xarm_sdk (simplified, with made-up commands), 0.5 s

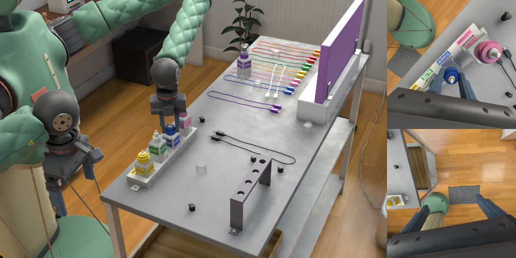R 523 -444 287, 0 0 -100, 0 -100 0, 110. L 525 88 93, 0 0 -100, 93 38 0, 33. Base. Camera 1051 -1091 998, -29 76 -58, 95 32 -4
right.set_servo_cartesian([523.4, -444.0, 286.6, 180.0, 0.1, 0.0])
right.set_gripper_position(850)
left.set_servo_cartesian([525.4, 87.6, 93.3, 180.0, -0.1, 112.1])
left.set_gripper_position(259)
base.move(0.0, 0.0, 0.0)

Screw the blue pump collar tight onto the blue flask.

right.set_servo_cartesian([523.4, -443.9, 286.7, 179.9, 0.1, 0.0])
left.set_servo_cartesian([525.4, 87.6, 91.3, 180.0, -0.2, 128.7])
left.set_gripper_position(359)
base.move(0.0, 0.1, 0.0)
